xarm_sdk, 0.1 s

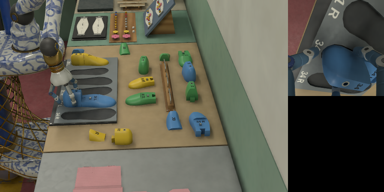R 307 -424 38, 20 0 -98, 98 0 20, 73, tips 0 -44 147, 39 22 147, -39 22 147. Base. Camera 597 -1958 1078, 1 83 -56, 100 -3 -2
arm.set_servo_cartesian([307.4, -424.0, 38.1, 168.5, 0.1, 90.2])
arm.set_gripper_position(439)
arm.move_thumb(0.0, -44.2, 146.7)
arm.move_index(38.9, 22.2, 146.7)
arm.move_middle(-38.9, 22.4, 146.5)
base.move(0.0, 0.0, 0.0)

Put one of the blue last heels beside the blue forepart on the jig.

arm.set_servo_cartesian([308.5, -423.8, 65.8, 167.9, 0.4, 91.2])
arm.set_gripper_position(478)
arm.move_thumb(0.0, -50.2, 146.7)
arm.move_index(42.9, 24.2, 146.7)
arm.move_middle(-43.0, 24.4, 146.5)
